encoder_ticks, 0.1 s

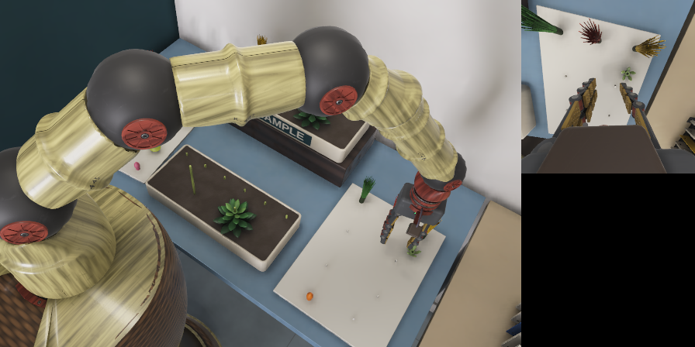R joints 39 51 28 62 0 39 -53, 565 -438 89, -1 1 -100, 24 -97 -1, 49. Torso joints 380. Base. Camera -54 -436 1053, 48 32 -82, 58 -81 3
2496,2633,2372,2754,2048,2489,1442,49,380,0,0,2048

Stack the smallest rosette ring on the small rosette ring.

2508,2705,2335,2677,2039,2519,1363,49,380,0,0,2048
